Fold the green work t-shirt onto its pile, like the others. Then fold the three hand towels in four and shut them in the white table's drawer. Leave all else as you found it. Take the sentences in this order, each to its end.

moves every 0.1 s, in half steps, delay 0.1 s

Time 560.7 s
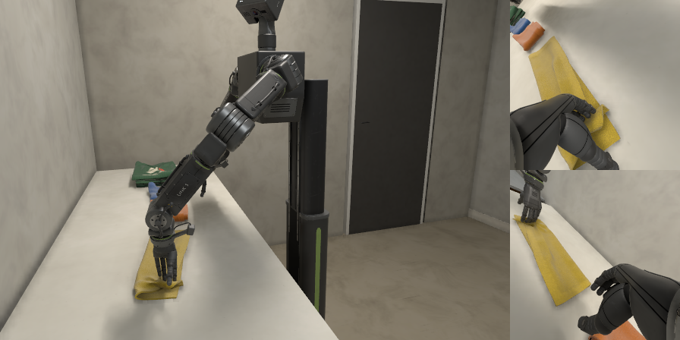C514 R438609588490598484416483449043t512511604i518567605m503568605r490568602l477570592e460543678 L439633470506591458513458410078t512506605i518415605m504415605r490416602l476416588e485527466

L507502474m500501500
L507502474
L505502475
L507502474m499502500e498502500
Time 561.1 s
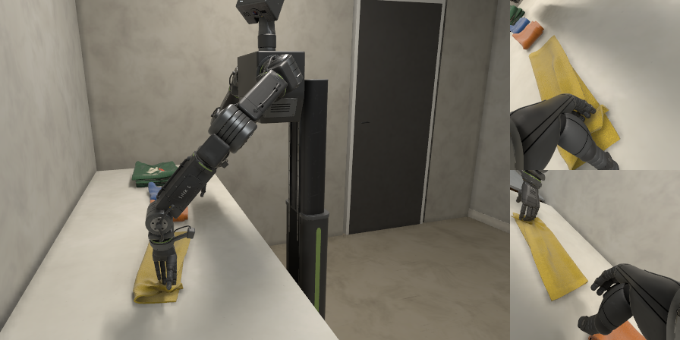C514 R438609588490598484416483449043t512511604i518567605m503568605r490568602l477570592e460543678 L440633465506591458513458410078t512506605i518415605m504415605r490415602l476416588e486528466

L508500476
L506496478
L504488481m500501500
L504480481
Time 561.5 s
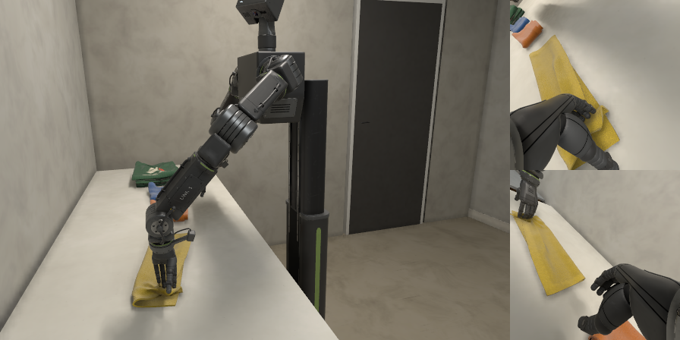C514 R438609588490598484416483449043t512511604i518567605m503568605r490568602l477570592e460544678 L441633461506591458513458410078t512506605i518415605m503416605r490415602l476416588e487528466

L505470483
L504456487
L501444496m501500500
L501436504
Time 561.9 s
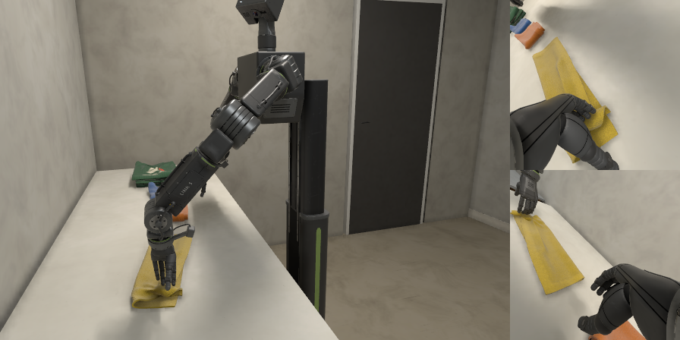C514 R438609587490598484416483449043t512511604i518567605m503568605r490568602l477570592e460543678 L442628458506591458513458410077t512506605i518415605m503417605r490415602l476416588e489525463

L502432510m500499500
L500434512e510450478
L499438515m500500501
L497446517506500501500t500499500i500501500
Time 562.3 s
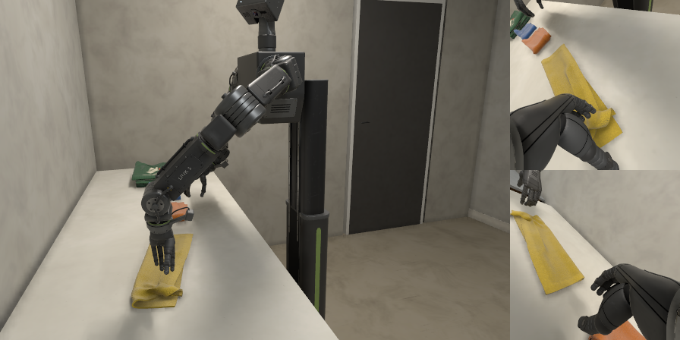C514 R438609587490598484416483449043t512511604i518567605m503568605r490568602l477570592e460544678 L441617460506591458513457410078t512506605i518415605m503416605r490415602l476416588e492517459

L496456521513500502500t500498500i500502500m500502500r500501500l500501501
L492462530519500502500t500493502i500504501m500502500
L487468539523500502500t500499500i500502500m500501500r500502500
L483470548523500504500t500495501i500503501m500501500
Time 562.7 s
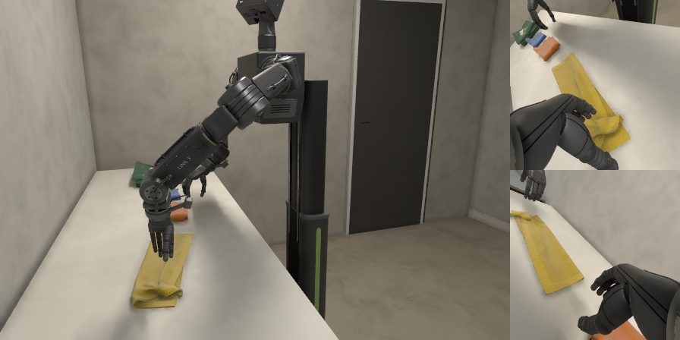C514 R438609587490598484416483449043t512511604i518567605m503568605r490568602l477570592e460544678 L440610464505593464514464408072t512502605i518418606m503418605r490416602l477417588e494512456

L480476555523500504500t500486501i500507501m500504500r500502500l500501500
L478482557521500504500t500501500i500499500m500500499
L480486553519500502500t500492500i500504500m500503500
L484492544515500501500t500508498i500496499m500499500
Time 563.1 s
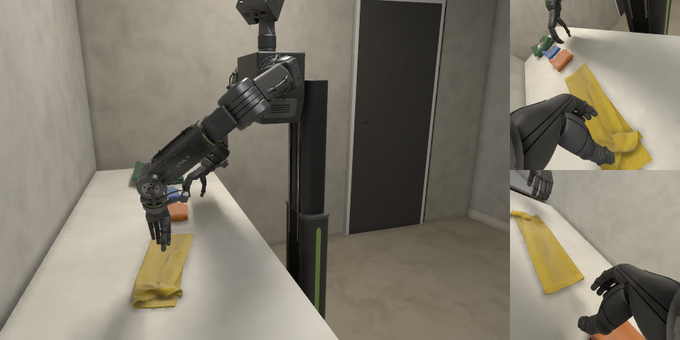C514 R438609587490598484416483449043t512511604i518567605m503568605r490568602l477570592e460544678 L437607473503597477514476404063t512496606i518421607m503419605r490418602l477418589e494513456

L488494535511500502500t500499500i499500500m500502500
L494498522t501487500i500506501m500505500
Lt500504499i500499499m500499500l501502501
hold
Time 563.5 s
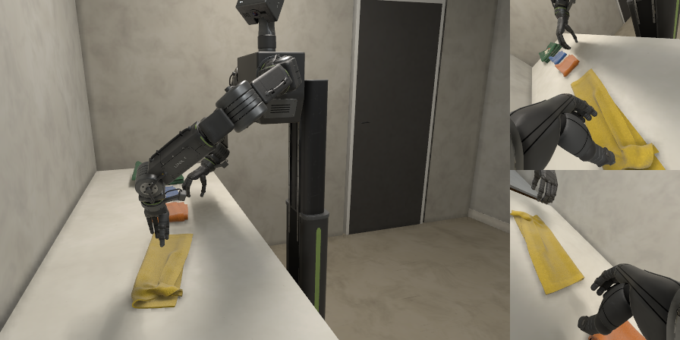C514 R438609587490598484416483449043t512511604i518567605m503568605r490568602l477570592e460544678 L434606478503598482514482403060t513495606i517422606m503421605r490418602l477418588e493514457

hold
Lt500506499
R502498502
Re496504503 L502496502e498498498
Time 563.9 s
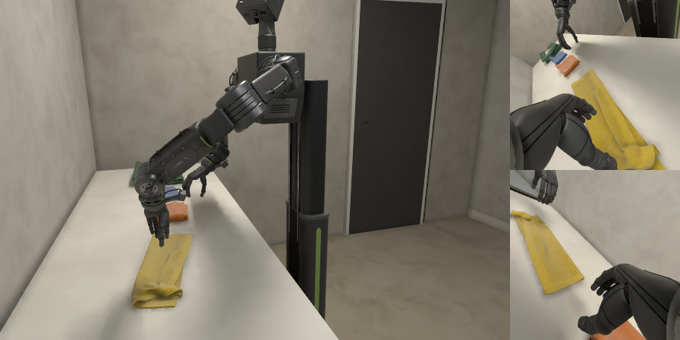C514 R438609587490598484416483449043t512511604i518567605m503568605r490568602l477570592e460544678 L434606478502598482514482403069t512501605i518420605m503419605r490418602l477420589e493514457

Re495510505 Le501502496
Re493518505 Le505510493
R502496500e493522507 Le509516492
Re491526508 Le511520492
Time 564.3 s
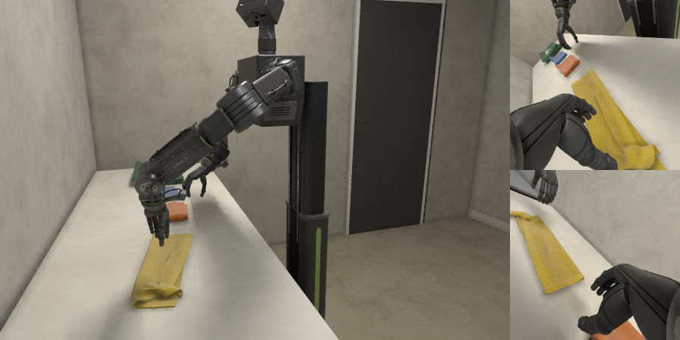C514 R438609588490598484416483449043t512511604i518567605m503568605r490568602l477570592e459545679 L434606478502598482514482403070t512502604i518420605m503419605r490418602l477420589e493515457

Re492530510 Le513522491
Re490532510 Le513524491
R500500502e490534510 Le513526491
Re489536508 Le513528491
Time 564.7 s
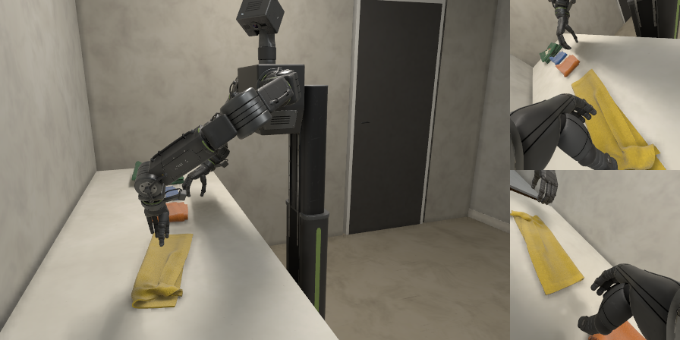C514 R438608587490598484416483449043t512511604i518567605m503568605r490568602l477570592e458550680 L434606478502598482514482403070t512502604i518420605m503419605r490418602l477420589e495518455

Re491534508 Le513528493
Re491530506 Le511528494
Re493526503 L502500500e507524497
Re494520503 Le504518497
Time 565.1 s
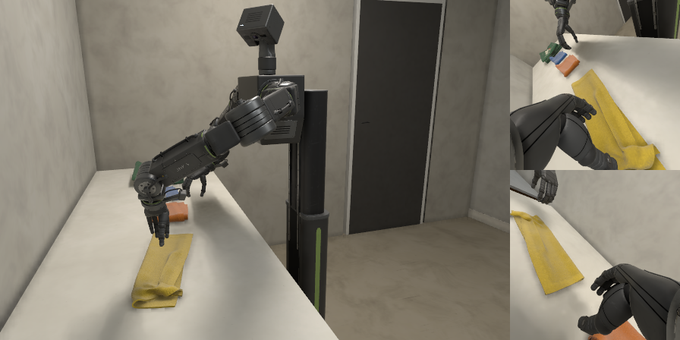C514 R438608587490598484416483449043t512511604i518567605m503568605r490568602l477570592e457555682 L434606478502598482515482403070t512502604i518420605m503419605r490418602l477420589e498523454

R502500502
L502500502
hold
hold
L504506497502500500500t500499500m500501500r500501500
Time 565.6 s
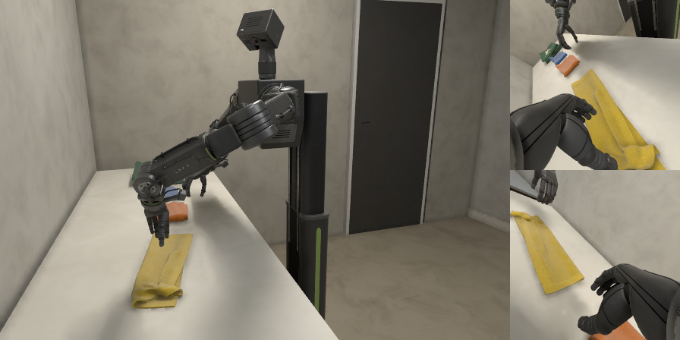C514 R438608588490598484416483449043t512511604i518567605m503568605r490568602l477570592e456558682 L434606478502598482514482403070t512502604i518420605m503419605r490418602l477420589e499525453

L507510493t500498500i500502500m500502500r500503500l499500500
L511520486506500501500t500493501i500505501
L515526481509500502500t500498500i500503500m500502500l499502501
L518536478511502502500t500493500i500504500m500502500r500503500l500502501
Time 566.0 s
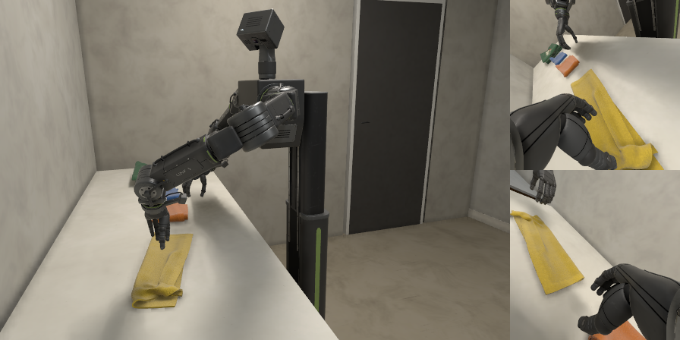C514 R438608588490598484416483449043t512511604i518567605m503568605r490568602l477570592e456558682 L435608477503599485514484402064t513498605i518422606m503421605r490421602l477420590e499526453

L519542474513502502500t501482499i500509500m500505500r500505500l500503502
L521550473513502502500t500498500i500502500r500504500
L520552476513502502500t500492500i500506500m500505500r500504500l500504501
L518554478515502501500t500506500i500499500
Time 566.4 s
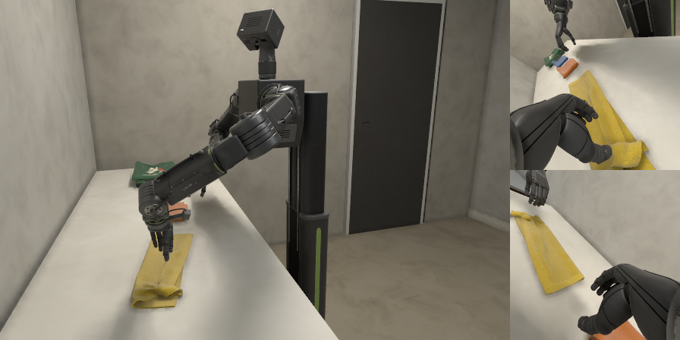C514 R438608587490598484416483449043t512511604i518567605m503568605r490568602l477570592e456558682 L438615472501600492514492401049t513489605i518428606m503425605r490425602l477424591e500530453

L517554482515502501500t500503500i500501500r500502500l500502500
L513556485511502502500i500499500m500502500r500502500l500501500
L512558489507502503500l500501500
L509558492l499497499
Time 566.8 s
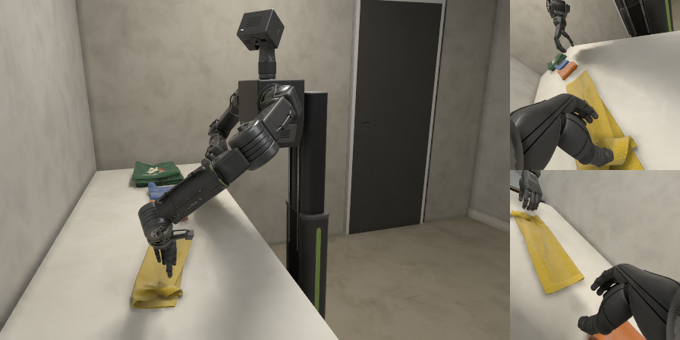C514 R438608587490598484416483449043t512511604i518567605m503568605r490568602l477570592e456558682 L440625469501600499512499401051t513492605i518429606m504428605r490428602l478430593e499537455

L507556495
L506550497e479530516
L506546499
L504536499
